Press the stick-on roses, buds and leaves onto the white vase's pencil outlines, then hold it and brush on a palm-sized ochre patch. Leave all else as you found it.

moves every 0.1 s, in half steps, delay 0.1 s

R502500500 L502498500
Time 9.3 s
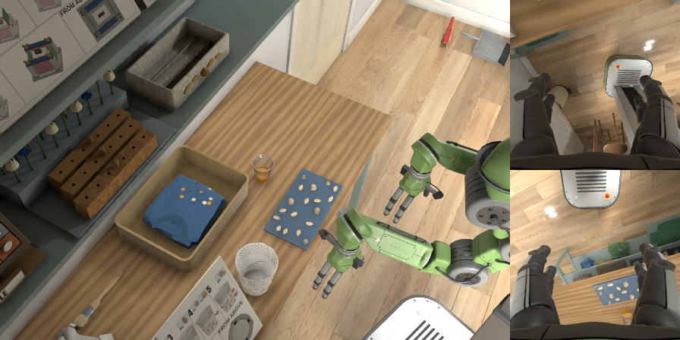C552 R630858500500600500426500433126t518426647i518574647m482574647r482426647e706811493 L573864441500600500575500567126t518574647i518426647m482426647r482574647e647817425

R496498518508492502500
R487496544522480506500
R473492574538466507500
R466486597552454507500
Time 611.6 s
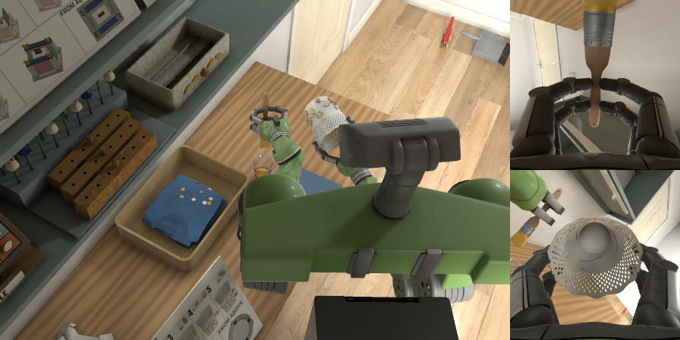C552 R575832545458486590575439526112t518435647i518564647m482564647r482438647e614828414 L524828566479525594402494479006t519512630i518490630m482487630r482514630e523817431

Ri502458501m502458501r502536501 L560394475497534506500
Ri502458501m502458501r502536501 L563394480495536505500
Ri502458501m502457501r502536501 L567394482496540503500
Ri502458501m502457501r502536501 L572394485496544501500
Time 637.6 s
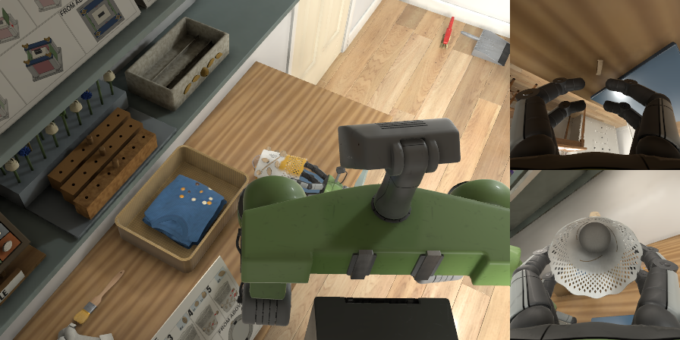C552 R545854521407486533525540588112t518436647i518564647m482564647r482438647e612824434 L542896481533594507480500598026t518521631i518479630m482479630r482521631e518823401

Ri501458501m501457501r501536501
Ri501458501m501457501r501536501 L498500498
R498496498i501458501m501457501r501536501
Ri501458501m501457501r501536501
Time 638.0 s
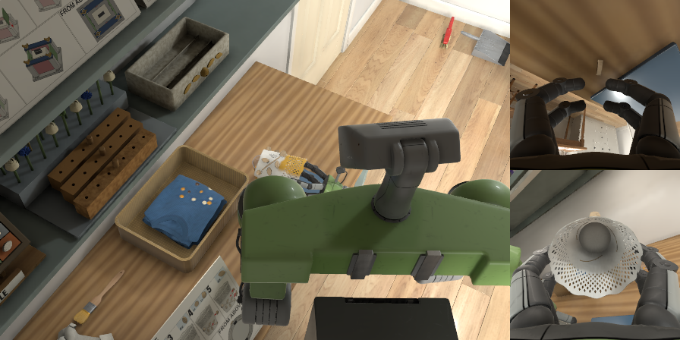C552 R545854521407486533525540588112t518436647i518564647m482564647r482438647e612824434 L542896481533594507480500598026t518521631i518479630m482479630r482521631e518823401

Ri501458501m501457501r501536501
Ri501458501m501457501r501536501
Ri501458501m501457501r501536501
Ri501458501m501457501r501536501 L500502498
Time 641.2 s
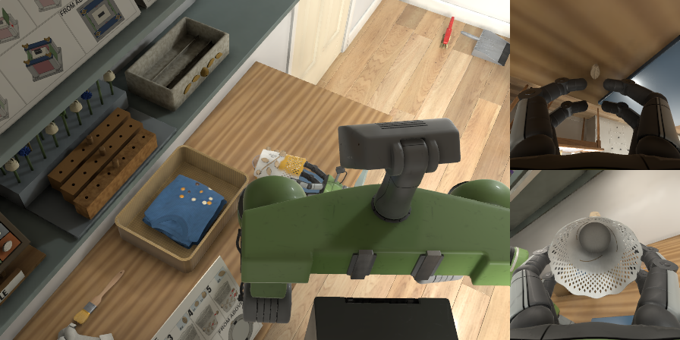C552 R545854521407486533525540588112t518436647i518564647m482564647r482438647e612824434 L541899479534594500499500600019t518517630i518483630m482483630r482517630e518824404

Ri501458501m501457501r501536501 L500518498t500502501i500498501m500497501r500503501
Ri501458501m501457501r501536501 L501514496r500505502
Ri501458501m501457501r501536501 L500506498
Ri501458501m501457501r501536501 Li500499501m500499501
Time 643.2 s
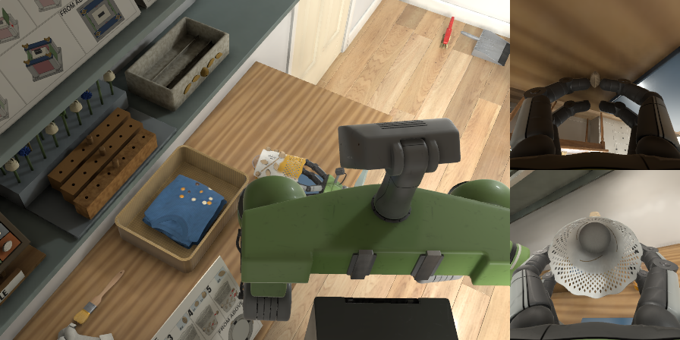C552 R545854521407486533529528592112t518436647i518564647m482564647r482438647e612824434 L541902479534594499501500600010t518513630i518487631m482487631r482513630e518824405

Ri501458501m501457501r501536501 Lt500502500i500499500m500505500
Ri501458501m501457501r501536501 Li500499499m500505500r500495500
Ri501458501m501457501r501536501 Lm500505500r500495500
Ri501458501m501457501r501536501 Lt500499500i500501500m500502500r500498500
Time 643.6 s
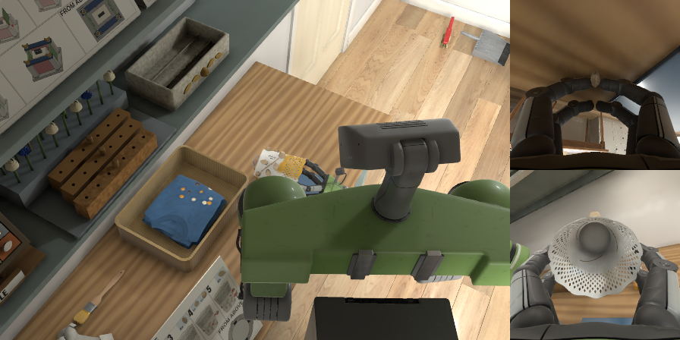C552 R545854521407486533529528592112t518436647i518564647m482564647r482438647e612824434 L541902479534594500501500600011t518514631i518487631m482492631r482509630e518824405

Ri501458501m501457501r501536501 Lt500495499i500506498m500504497r500497498
Ri501458501m501457501r501536501 Lt500492497i500511495m500509494r500492495
Ri501458501m501457501r501536501 Lt500496498i500508497m500506496r500495497
Ri501458501m501457501r501536501 L500498500i500506497m500504497
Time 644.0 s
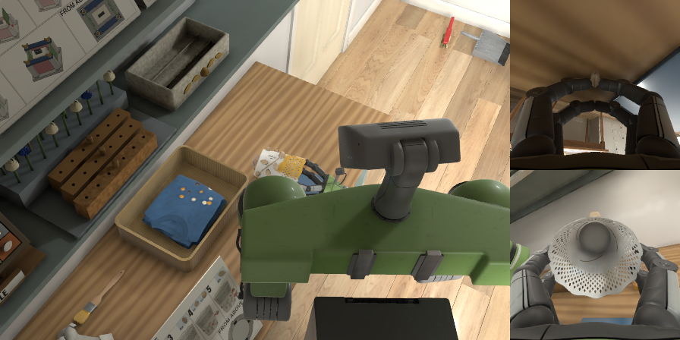C552 R545854521407486533529528592112t518436647i518564647m482564647r482438647e612824434 L541902479534594499501500600008t518512630i518488631m482494630r482506630e518824405

Ri501458501m501457501r501536501 Li500507496m500505497
Ri501458501m501457501r501536501 L500496500t500496498r500495497
Ri501458501m501457501r501536501 L500494498i500508495m500506496r500494496
Ri501458501m501457501r501536501 L500490498t500494497i500510495m500508496r500492496
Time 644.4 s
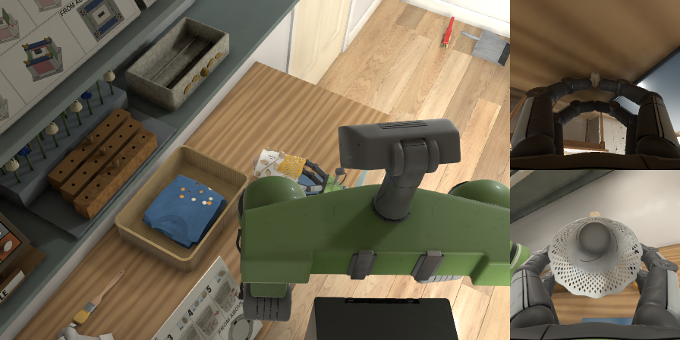C552 R545854521407486533529528592112t518436647i518564647m482564647r482438647e612824434 L541902480534594500501500600008t518512631i518488631m482494630r482506630e518824405

Ri501458501m501457501r501536501 L500488498
R501496496i501458501m501457501r501536501 L500464500498490502500t500496498i500507497m500505498r500495498
Ri501458501m501457501r501536501 L498432502496474503500
Ri501458501m501457501r501536501 L489406507491454505500
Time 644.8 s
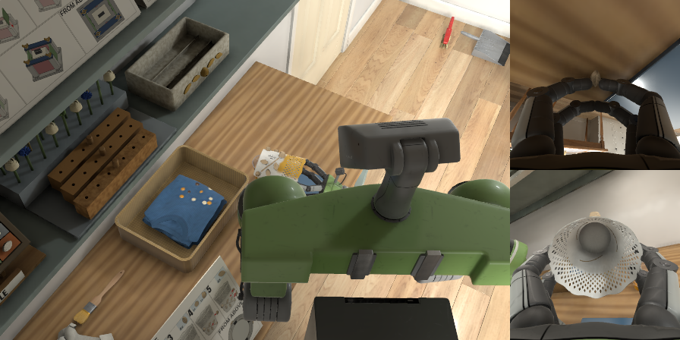C552 R545854521407486533529528592112t518436647i518564647m482564647r482438647e612824434 L541897480533594500496501600008t518512631i518489631m482494630r482506630e518823403

Ri501458501m501457501r501536501 L478394513489436509500t500495496i500508496m500507496r500494496
Ri501458501m501457501r501536501 L467390522489424509500t500494496i500509495m500508495r500493496
Ri501458501m501457501r501536501 L460394529491420509500t500493496i500510495m500509495r500492495
L456400533491418507500t500492496i500511494m500510494r500491495
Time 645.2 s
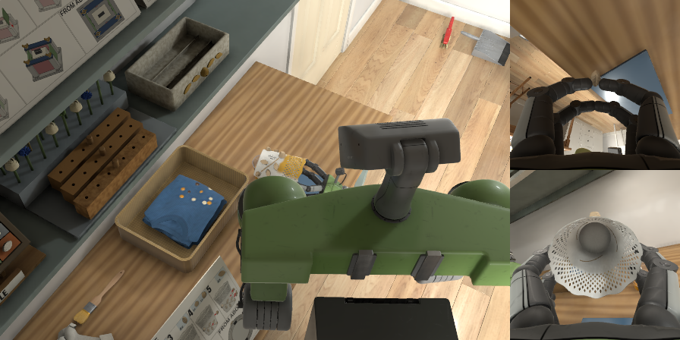C552 R545854520407486533529528592112t518436647i518564647m482564647r482438647e612824434 L536876483526596508452506588008t518512631i518488631m482495630r482506630e518817401

L455404537493418507500t500491495i500513493m500511493r500490494
L454408541497416508500i500513492r500489493
L454412543499416508500
L456414547501418506500
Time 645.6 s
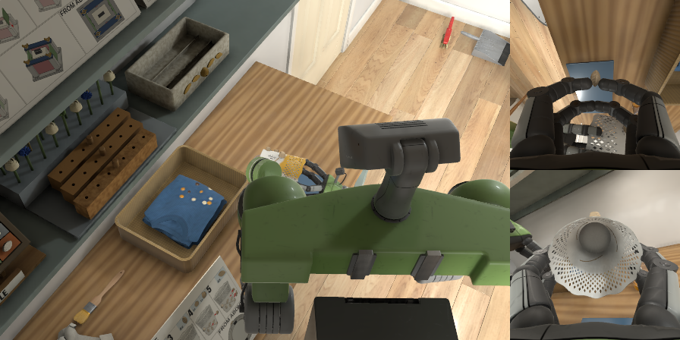C552 R545854521407486533529528592112t518436647i518564647m482564647r482438647e612824434 L527859491516597516415505553008t518512631i518488631m482495630r482506630e518812405

L459418551501418506500
L465424554503418506500
L471430557503416506500
L478436560505416505500
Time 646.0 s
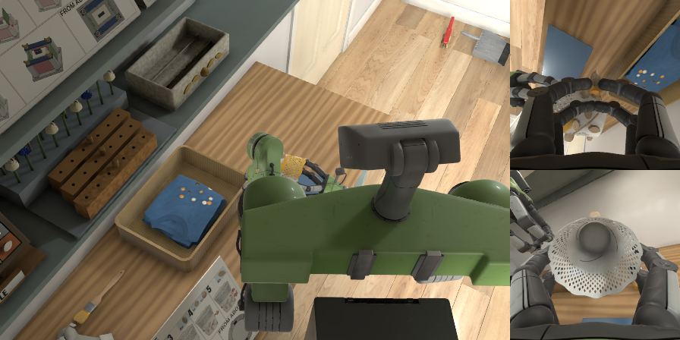C552 R545854521407486533529528592112t518436647i518564647m482564647r482438647e612824434 L517841503498598522400500491008t518512631i518488631m482495630r482506630e518802417

L484442562505416505500
L496454566507418507500t500493495i500512493m500510494r500491494
L508462567509418507500i500511494m500509495r500492495e521462585
L524482568511420509500m500510494r500491494
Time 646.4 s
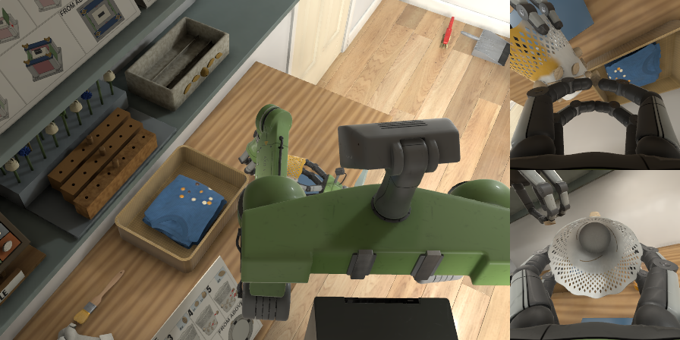C552 R545854521407486533529528592112t518436647i518564647m482564647r482438647e612824434 L514831515484597520418498443008t518512631i518488631m482495630r482506630e520795429

L538502565511422509500t501492495i500513493r500490494
L538520551509440507500t501491494i500513492m500511493r500489493
L528528530507462505500
L515526510504482502500
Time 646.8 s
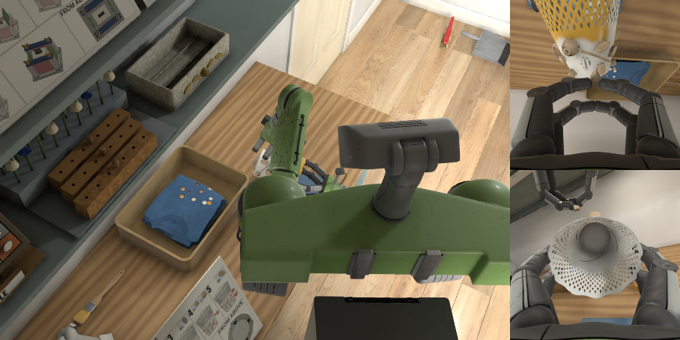C552 R545854521407486533529528592112t518436647i518564647m482564647r482438647e612824433 L520831529468594513461499408008t519512631i518488631m482495630r482506630e527788446

L506514499502492500500
Lt499494496i500510494m500508495r500493496
Lt499496497i500507496m500505497r500496498
hold
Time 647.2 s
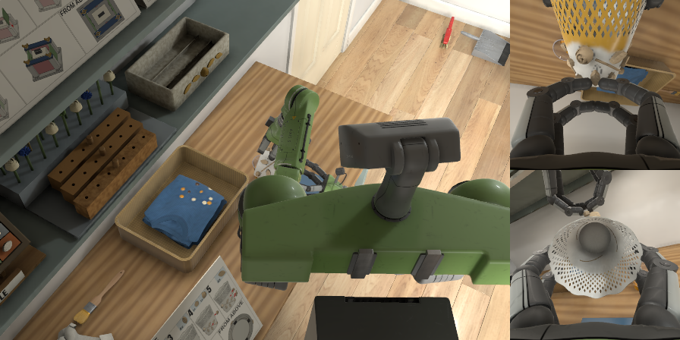C552 R545854520407486533529528592112t518436647i518564647m482564647r482438647e612824433 L522834529467594512466500406008t518512631i518488631m482495630r482506630e527788447

hold
L499510496502504500500
L495518493502508500500
L495518493
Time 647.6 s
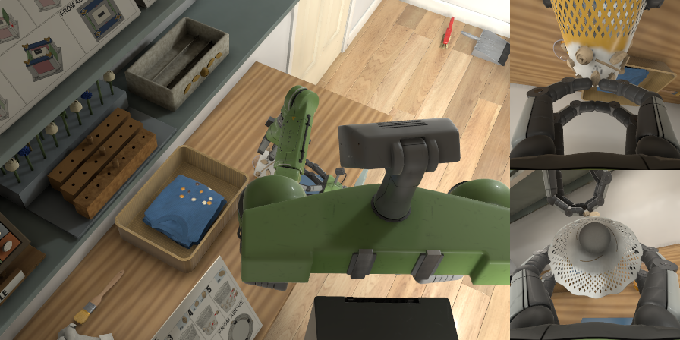C552 R545854521407486533529528592112t518436647i518564647m482564647r482438647e612824433 L521835529467594513464500407008t518512631i518488631m482495630r482506630e527790446

L499508496
L501504496
hold
hold
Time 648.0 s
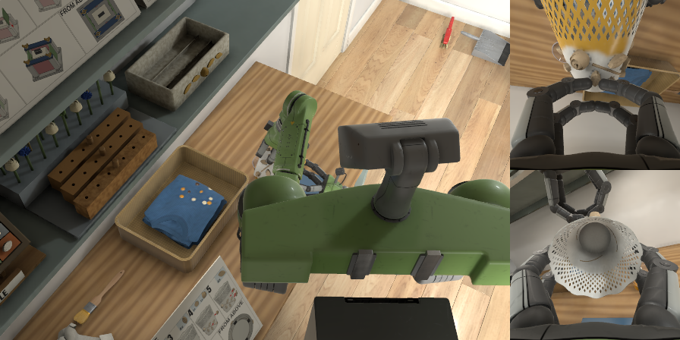C552 R545854520407486533529528592112t518436647i518564647m482564647r482438647e612824433 L521837529467593514463500407008t518512631i518488631m482495630r482506630e527791445

hold
Lt500497498i500505497m500504498r500496498
L501496496t500499499i500502499m500501499r500499499
Lt500501500i500499500m500499500r500501500
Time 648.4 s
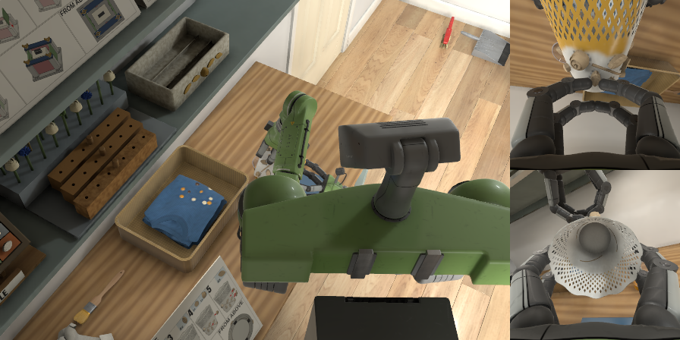C552 R545854521407486533529528592112t518436647i518564647m482564647r482438647e612824433 L521837529467594514463500407008t518512631i518488631m482495630r482506630e527791445

Lt500502500i500498500m500499500r500501500
L498492498t500502500i500497500m500498500r500502500
L498486502t500505500i500495500m500492500r500507500
L501488510t500505500i500494500m500489500r500510500
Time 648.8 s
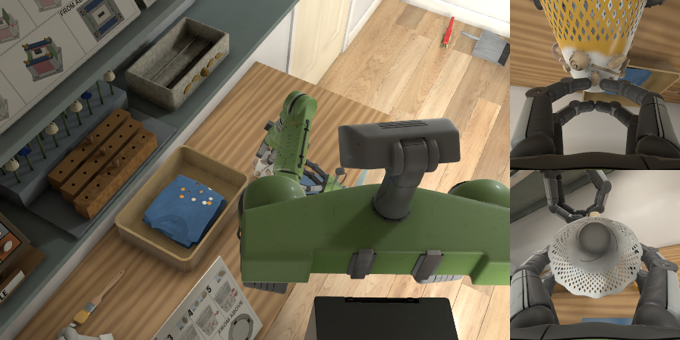C552 R545854521407486533529528592112t518436647i518564647m482564647r482438647e612824433 L521836529467594514463500407012t518514631i518486631m482492631r482508630e527790446

L504496519i500496500
L504502515
L503504504
L502506498
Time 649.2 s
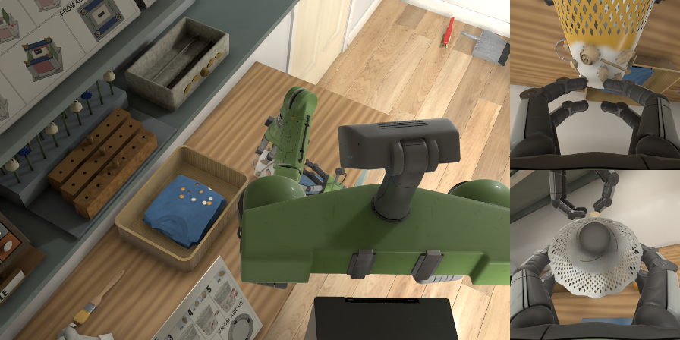C552 R545854521407486533529528592112t518436647i518564647m482564647r482438647e612824433 L521836532467594513463500407021t518518631i518482631m482482631r482518630e527789448

L501506496
hold
Lt501499500
L501494496
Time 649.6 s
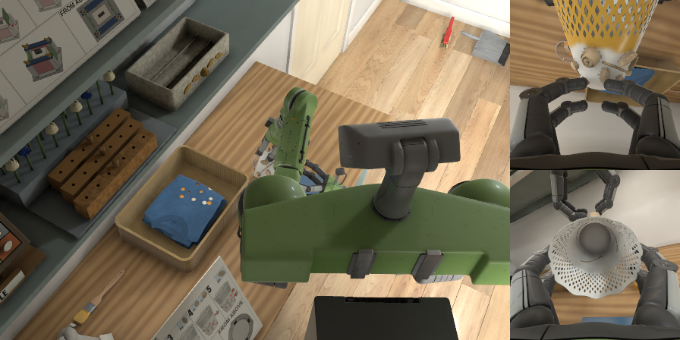C552 R545855520407486534529528592112t518436647i518564647m482564647r482438647e612824433 L521837532467594514463500407021t518518630i518482631m482482631r482518630e527789448

L499490494
L498492488
L498498484
L500506486
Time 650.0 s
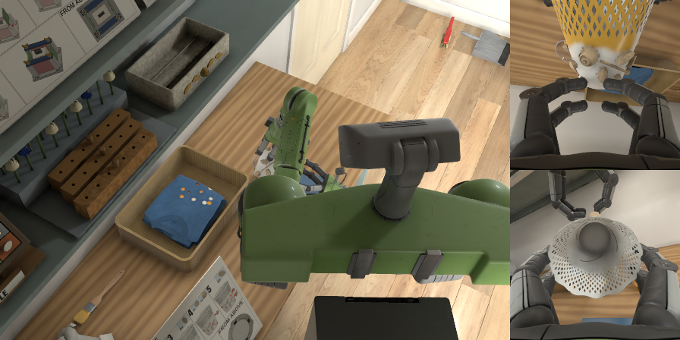C552 R545854521407486533529528592112t518436647i518564647m482564647r482438647e612824433 L521836531467594514463500407020t519518630i518482631m482482631r482518630e527790447

L499508492
L501508496
hold
L500498500
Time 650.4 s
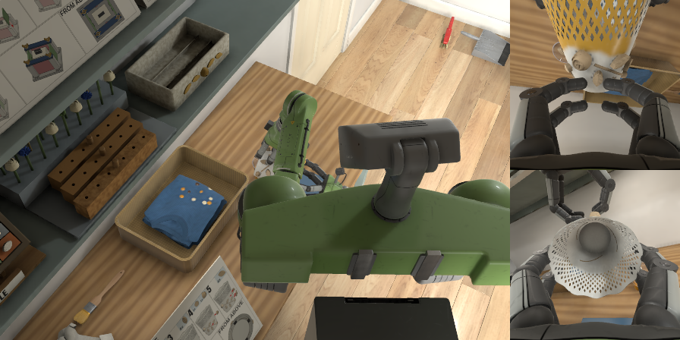C552 R545854521407486533529528592112t518436647i518564647m482564647r482438647e612824433 L521837530467594514463500407020t519518630i518482631m482482631r482518630e527790446

hold
hold
L501498496
hold
